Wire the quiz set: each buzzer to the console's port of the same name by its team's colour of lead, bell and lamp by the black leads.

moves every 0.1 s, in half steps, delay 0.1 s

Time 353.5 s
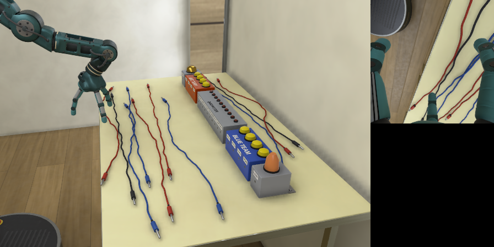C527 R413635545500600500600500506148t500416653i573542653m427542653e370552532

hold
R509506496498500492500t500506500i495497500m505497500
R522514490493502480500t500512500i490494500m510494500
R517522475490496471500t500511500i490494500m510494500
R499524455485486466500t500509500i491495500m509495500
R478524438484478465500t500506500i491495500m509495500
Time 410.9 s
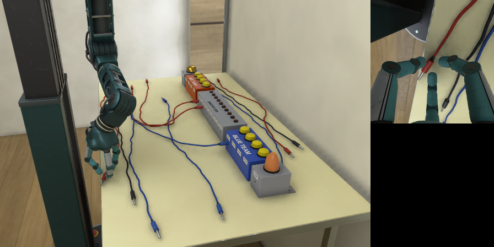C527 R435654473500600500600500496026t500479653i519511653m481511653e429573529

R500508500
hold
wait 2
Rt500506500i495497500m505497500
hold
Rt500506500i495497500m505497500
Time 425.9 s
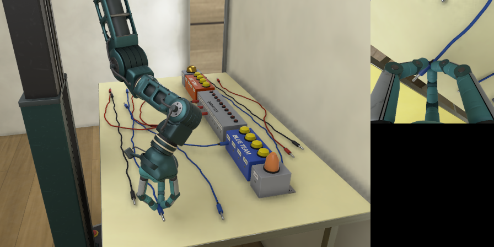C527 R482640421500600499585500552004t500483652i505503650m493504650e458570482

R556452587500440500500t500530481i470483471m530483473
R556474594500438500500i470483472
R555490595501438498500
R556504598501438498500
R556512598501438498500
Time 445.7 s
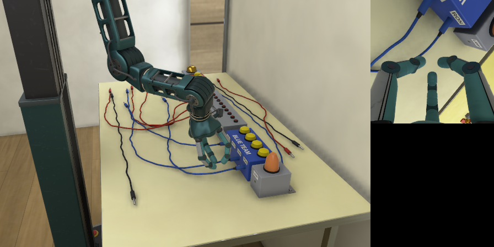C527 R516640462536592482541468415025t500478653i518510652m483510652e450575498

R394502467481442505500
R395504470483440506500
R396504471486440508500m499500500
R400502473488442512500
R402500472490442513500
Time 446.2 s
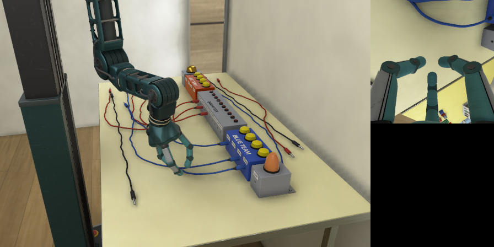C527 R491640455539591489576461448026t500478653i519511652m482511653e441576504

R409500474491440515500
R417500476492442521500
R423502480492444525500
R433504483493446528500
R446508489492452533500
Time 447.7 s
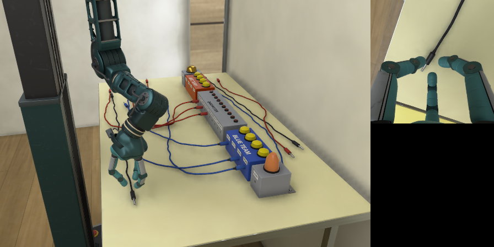C527 R459648450500600500597500525027t500478653i519511652m481511653e439576507

R503538502
R502526501
R501516498
R498508499
hold
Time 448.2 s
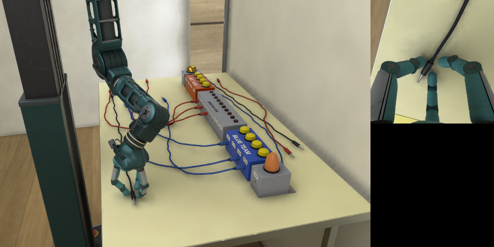C527 R460656450500600500597500525027t500478653i519511652m481511653e440576505

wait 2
Rt500503500i499499501m503498500
Rt500505500i497498501m505497500
Rt500505500i496498500
Rt500505500i495497500m505497500
Rt500501500i495497500m501499500
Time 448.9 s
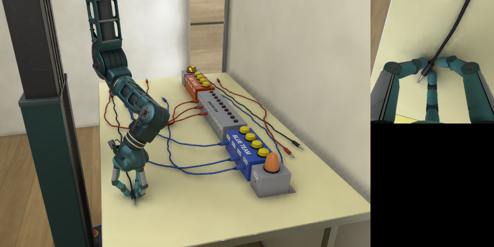C527 R460656450500600500597500525020t500482653i516509653m484509653e440576505

Ri495497500
Ri495497500
Rt500500499i495497499
Rt500503499i498499499m503498499
Rt500514493i485492490m517490490
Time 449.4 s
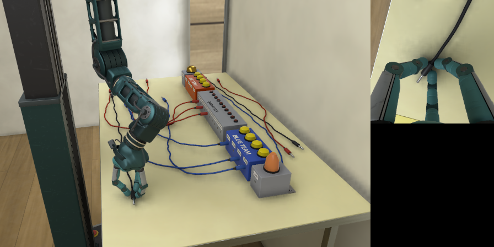C527 R460655450500600500597500525015t500482653i510506653m485509653e440576505

Rt500525487i473484478m529483479
Rt500531480i466480468m535480469
Ri468481470m530483473
Ri470483472
hold
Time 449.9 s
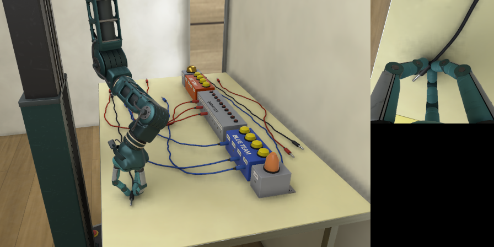C527 R460656450500600500597500525005t500483652i506503650m493504650e440576505

hold
R503484499500496500500
R504466500500490500500
R513448501500478500500
R528438500500468500500
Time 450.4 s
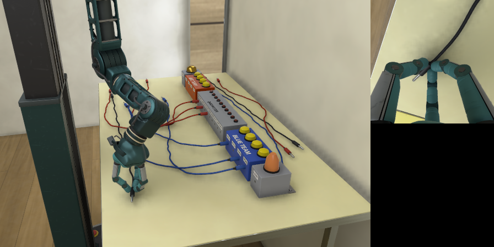C527 R461649450500600500594500533004t500483652i506503650m493504650e439576507

R548436501500456500500
R566442499500446500500
R578456498498440499500
R586468496498438499500
R591480496498438499500
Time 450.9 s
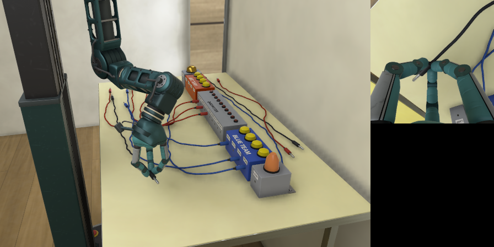C527 R476637450501600499572500569004t500483652i506503650m493504650e439576507

R594488498501438498500
R596496499501440498500
R597500497499440497500
R597508497499438497500
R599514498499438497500
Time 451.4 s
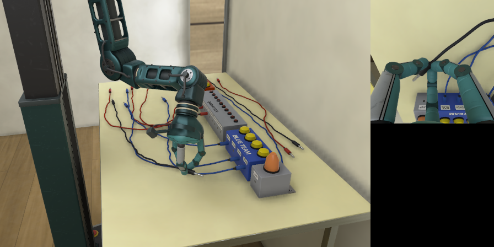C527 R501635449501600499525501597004t500483652i506503650m493504650e447575502

R599522498499440497500
R596530499500440496500
R585536502502446497500
R570540504501456498500
R551540505499468497500
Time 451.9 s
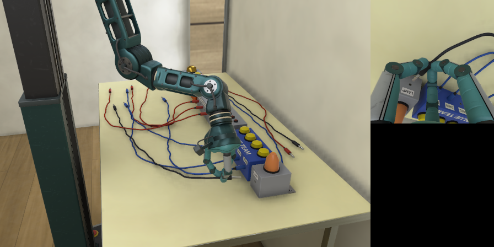C527 R527643449502600501469500595004t500483652i505503650m493504650e462572495

R535534504499478497500
R517520503
R504506500501496498500
hold
R498500499
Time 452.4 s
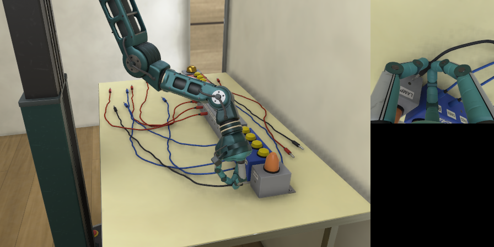C527 R531648449503600501459500591004t500483652i505503650m493504650e466570493

hold
hold
R506500501499500497500
R512502503499500495500
R515502502
R515500502
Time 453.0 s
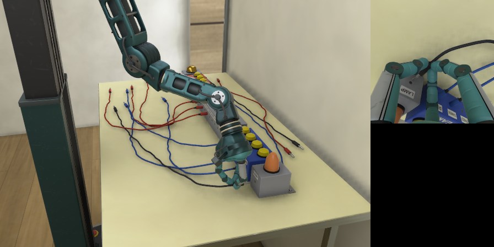C527 R532648450505600501460501591004t500483652i505503650m493504650e466570493

R515498502
R514500504
R510500503
hold
hold
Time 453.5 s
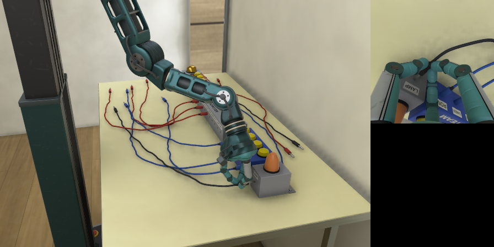C527 R536648450506600501459502591004t500483652i505503650m493504650e469569493

hold
R504500500503500490500
R511500502504500481500
R512498503504500477500
R519496504505500475500
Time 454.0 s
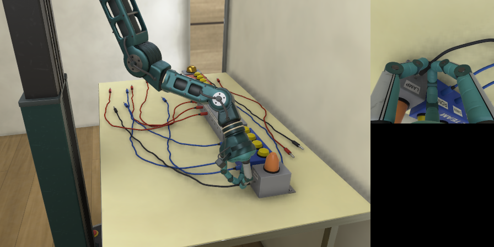C527 R537649451513599503460503591004t500483653i505503650m493504649e467570493

R525494501505500475500
R531492502505500475500
R531492502504500481500
R540488503503500483500
R546486504501500487500
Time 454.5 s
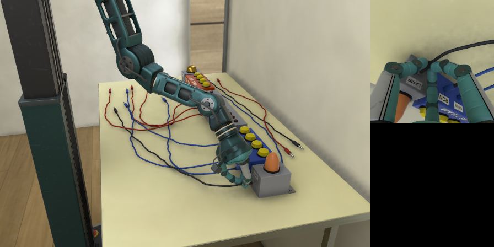C527 R538648451528596507461505592004t500482653i505503649m493504649e462572494

R551486505
R551486505499498495500
R538492502498498499500
R534492502499500497500
R532496501
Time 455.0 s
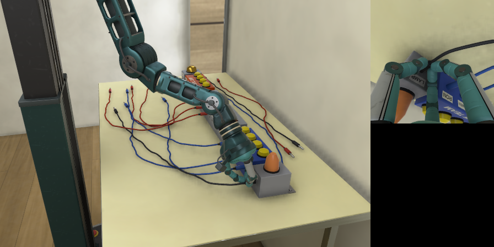C527 R541648452526596506460505592004t500482653i505503649m494504649e465571493

R527498502499500495500
R521498501
R512500500
R505502499
R505502499
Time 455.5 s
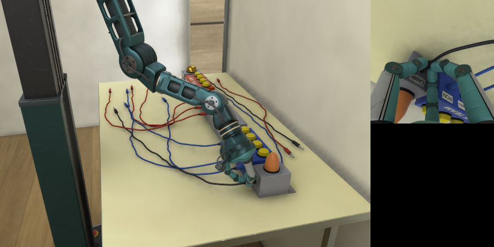C527 R541648452528596506460506592004t500482653i505503649m493504649e463571494

hold
hold
R503500499t500517492i484491489m516491489
R498500499500500500500t500499500i499500500m501500500
Ri501500500m499500500
R496500500t500499500i502501500m498501500
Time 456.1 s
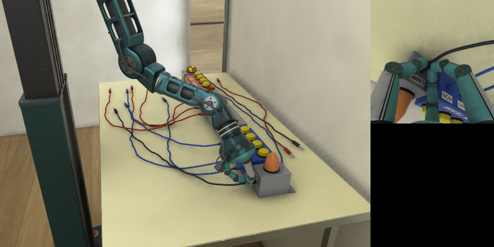C527 R541648452528596506460506592006t500481653i506503650m493504650e463571494

R491496499t500499500i502501500
R486490501499500502500t500498500i502501500m498501500
R474478512500498512500t500496499i508505501m493504501
R464464532502492520500t500497499i509505502m492505502
R449462563504486525500t500500499i509505502m493504502
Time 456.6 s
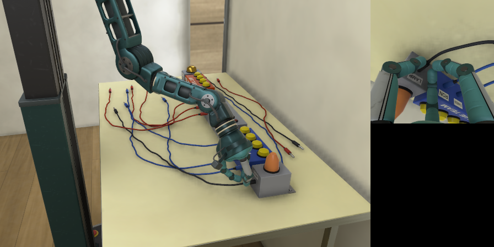C527 R536644453523597506459504591016t500477653i511506650m488507650e459573497

R438468589502480524500t500502500i506503502m495503502
R430478605501476522500
R427484610500474519500
R426490612500472516500
R427492610499472513500
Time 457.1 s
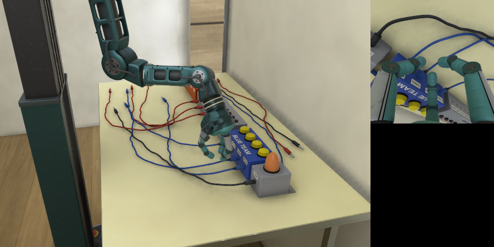C527 R519638478503600509443494582026t500478653i518510652m482511653e442576506

R426494609498472511500
R426496609497472510500
R425498611498470508500
R423498610498470508500
R422500607499472506500
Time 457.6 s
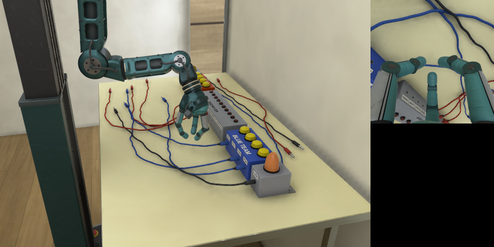C527 R499636506492600504424491565026t500479653i518510652m482511653e424575504

R422500607497470505500
R419502608497470505500
R418502607498470503500
R419502605499470502500
R416502606499468502500
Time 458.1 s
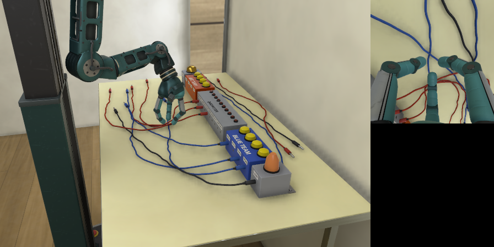C527 R480636531489599498411491545026t500479653i518510652m482511653e425574493

R416502606499468502500
R413504604499468502500
R410504605499468502500
R408506604500466500500
R406506603501464498500
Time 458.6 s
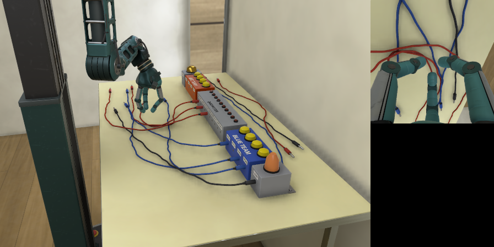C527 R456636560491599492401492515026t500479653i518510652m482511653e438576503

R404508599503464499500
R403510596504464498500
R404514592507462497500
R414516579508464498500
R425520563509466496500
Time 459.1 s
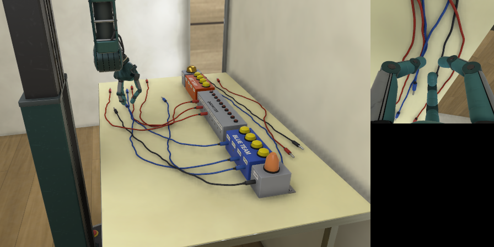C527 R432639584497600492402496482026t500479653i518510652m482511653e433574524

R444524543511470497500
R460526528513476498500
R481518512510486499500
hold
hold
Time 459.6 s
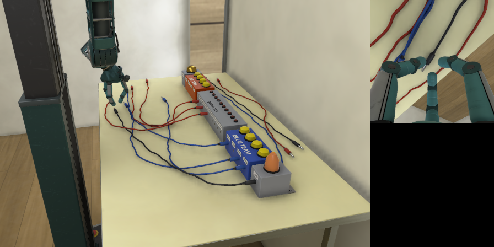C527 R421644593501600499407501462026t500479653i518510652m482511653e430573527

hold
hold
hold
R496524500
R492546498499502502500
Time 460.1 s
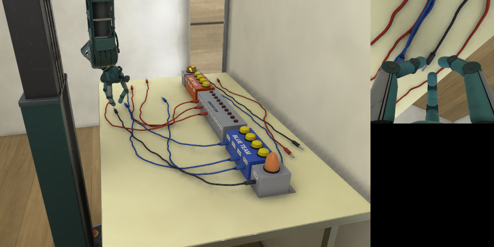C527 R421646593501600500407501462026t500479653i518510652m482511653e430573527

R494548499
R497536501
R499526502
R501518498
hold
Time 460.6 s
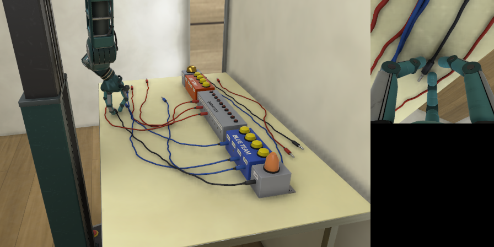C527 R420655593500600499407500463026t500479653i518510652m482511653e428572530

hold
hold
Rt500505500i496498500m505497500
hold
Rt500505500i496498500
Rt500503500i496498500m505497500
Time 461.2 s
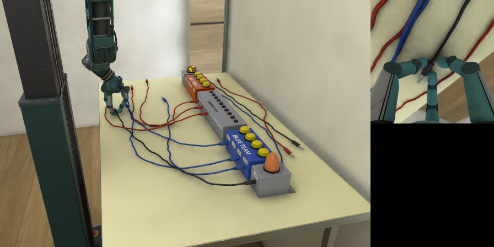C527 R420655592500600500407500463020t500482653i516509652m484509653e428572530

Rt500500499i496498500m501499499
Ri496498500
Ri496497500
Ri496497500
Rt500505498i494496496m507496497
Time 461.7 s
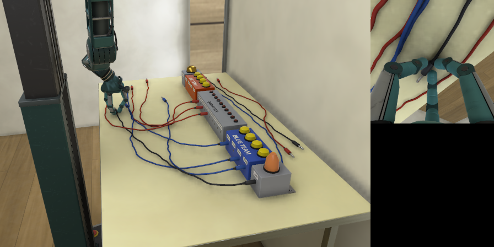C527 R420655592500600500407500463015t500482652i511506653m486508652e428572530

Rt500515493i483490488m518490489
Rt500518491i480488485m521488487
Rt500520489i478487483m521488485
Rt500521488i478487482m520488485
Ri479488483
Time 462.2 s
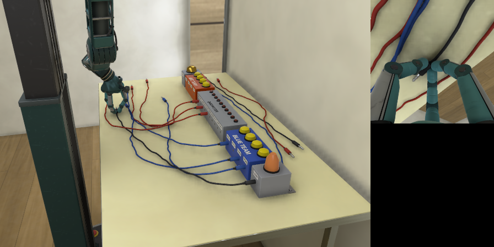C527 R420655592500600500407500463005t500483652i506503650m493504649e428572530

hold
hold
hold
hold
hold
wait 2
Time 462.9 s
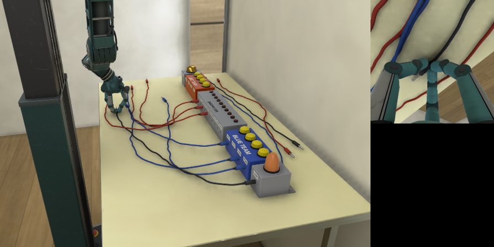C527 R420655592500600500407500463004t500483652i505503650m493504649e428572530

hold
R500482500500504500500
R504462498500508500500
R513438489500516500500
R529422478500526500500t500523488i478487482m521488484
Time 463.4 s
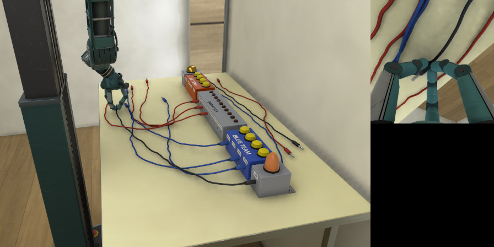C527 R421648592500600500405500469004t500483652i505503650m493504649e430573528

R553416462502536501500t500526485i475486478m524486480
R575424444500544500500t500528483i472484475m527485477
R593444430500548500500t500529482i471483473m528484475
R602462426501550498500
R607478422499550497500
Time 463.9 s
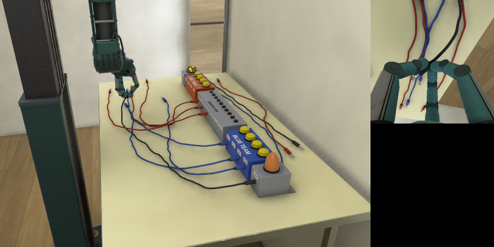C527 R438632579499600501400499502004t500483652i505503650m493504649e436575517

R609488423498548499500
R609500423498548499500
R609506423499548497500
R609512425499546497500
R609516425499546497500
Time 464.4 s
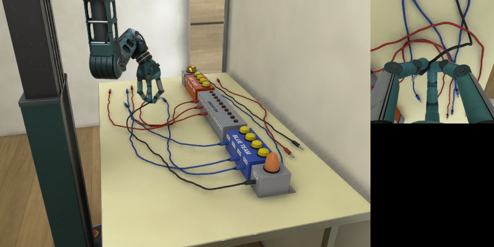C527 R466630559500600502410499544003t500483652i505503650m493504649e438576502

R610522428499546497500
R611528431499546497500
R612536434499546497500
R608540439498544496500
R596544452498540496500
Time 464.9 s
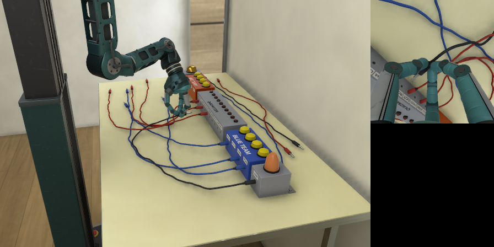C527 R494637541501600502436499577003t500483652i505503650m493504649e436576505

R580546466499536497500
R561544480499528497500
R542536492499520497500
R522520499
R507506500498504499500t500527484i474485476m525485478
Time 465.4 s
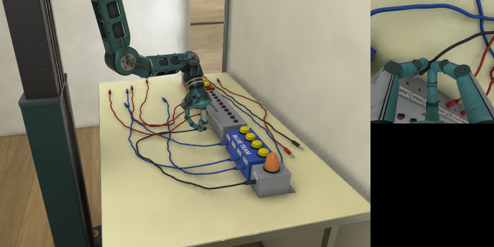C527 R511647535502600501457500590003t500483652i505503650m493504649e448575514

Rt500522489i480488484m519489485
R500500500
hold
hold
R510500503502498497500
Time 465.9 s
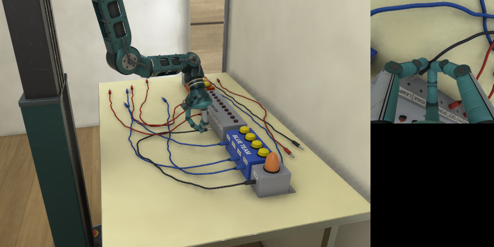C527 R511648535502600500458501591004t500483652i505503650m493504649e449575514

R516500505503496495500
R518500506
R516500505
R516500505
R515500502
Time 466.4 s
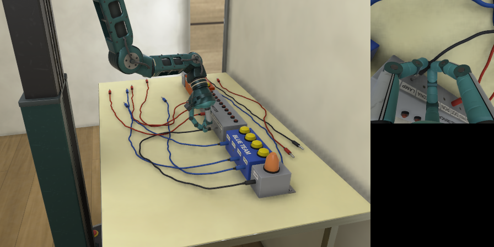C527 R515648536505600502456501590004t500483652i505503650m493504649e451575516

hold
Rt500522488
hold
hold
R504500500502500489500
R510500503504500481500
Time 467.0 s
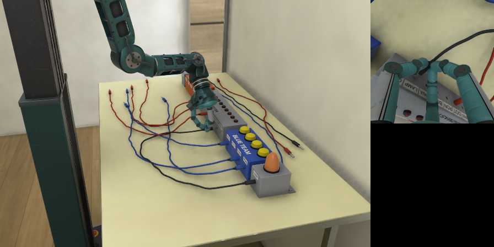C527 R516648536505600502456501590004t500483652i505503650m493504649e451575516

R513500505505498475500
R518498506506500474500t500525486i477486480m522487482
R524494510506500474500t500527483i474485476m525486478
R531492514507500476500t500530481i471483472m528484474
R530496513506500482500m527484475
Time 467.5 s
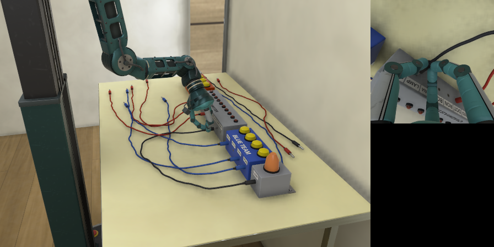C527 R518648537525597505457506590003t500484651i505503650m494504649e445576512

R535492516505500484500t500528483
R543490518t500527484i472484474m526485477
R547490519t500525485i472484475m525486478
R544496519504498498500t500520488i472484476m518489484
R541500517503498499500t500517490m514492487
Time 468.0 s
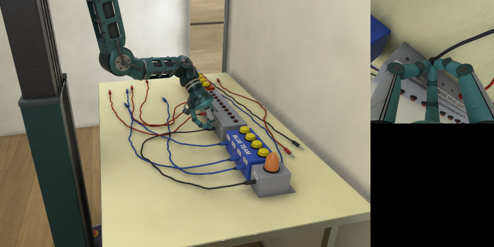C527 R520647537530595506458508590000t500490649i511506653m500500645e446575512

R537502515503498499500i468482474m515491487
R527506509i470483476m514492488
R509512501502500501500t500518489i470483475m515491487
R503512499t500519489i469482474m516491486
R501512498t500520488i468482473m517490485
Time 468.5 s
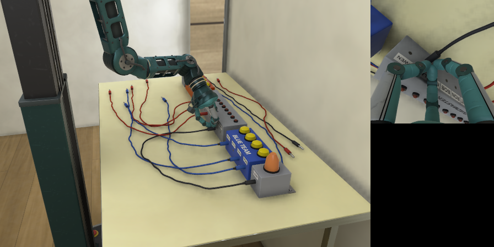C527 R523646539530595507457507590000t500490649i509505652m501500645e447575513

R503512499t500518489i470483475m516491486
R503502502500500500500t500514492i474485480m512493490
Rt500510495i479488485m507496494
Rt500507497i483490489m503498498
Rt500503499i488493493m498501501
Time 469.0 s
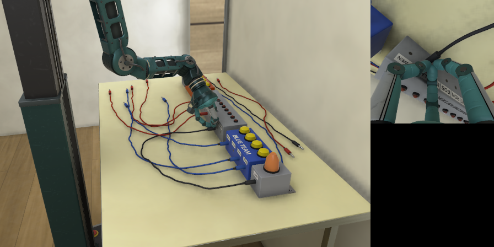C527 R523646538530595507457507590000t500490649i509505652m500500645e446575513

Rt500499501i493496497m494504504
hold
R502500501500500500500t500501500i493496496
Rt500504499i491495495m497502502
Rt500505498i490494494m499501501
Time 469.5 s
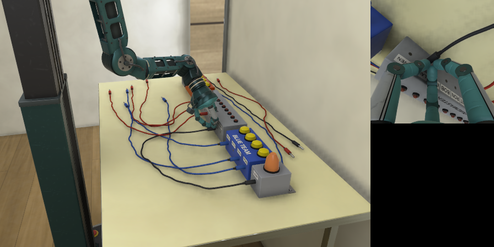C527 R523646538530595508457507590001t500487651i509505652m498501647e446576513

Rt500504498i491495495
Rt500503499i492496496m497502502
R500500500
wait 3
R503502502t500502499i494496497
R505504503499500502500t500498500i500500498m493504503
R500504500497496505500t500493501i507504500m487508505
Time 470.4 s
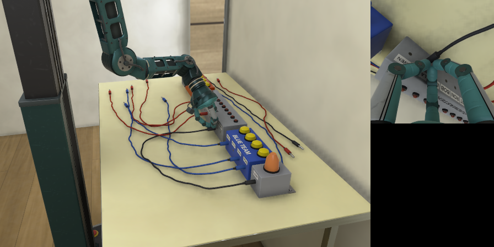C527 R523646538530595507457507590001t500487651i509505652m497502648e446575513

R495506497496490507500t500491501i510506500m484509505
R491506495495486509500t500492501i510506501m483510505
R490506497495486509500i508505501m485509503
R489506496495488509500t500499500m488507503
R488504493496488507500i501500500m492505502
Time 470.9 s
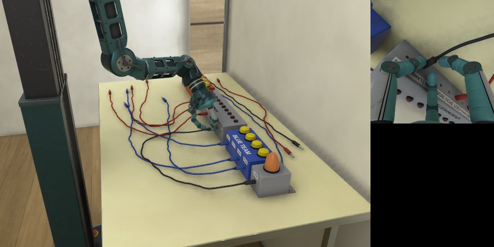C527 R520647537523597506447507584030t500478652i520512653m479512653e445576512

R486504492496488507500i499499500m498501501
R486506492495486509500i498499500m504498499
R485506491493486508500m505497499
R485506491493488508500
R483506490495488509500i503502501
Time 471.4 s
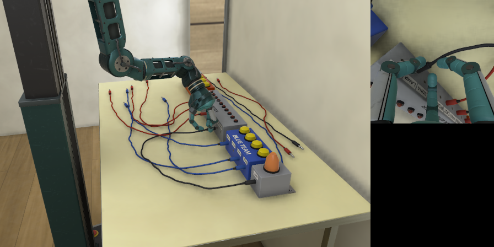C527 R517648536517599504437507577025t500478652i515509651m480512653e443576511

R483506490495488509500i505503502m501499500
R486504492497492505500i506503502
Ri507504503
Ri507504503
Ri507504503
